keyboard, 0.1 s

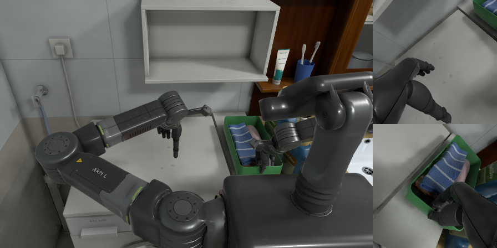R 302 728 754, 3 99 -15, -18 15 97, 0, tips 15 40 126, 21 54 126, 4 52 126, -13 50 122, -28 49 109. L -25 613 743, 1 100 -10, 16 -10 -98, 96, tips 15 12 123, 21 -106 124, 4 -106 125, -13 -107 122, -28 -105 102. Base. Camera 786, 2 58 82, 100 -3 0

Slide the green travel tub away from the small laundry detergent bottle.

R> r1 w1
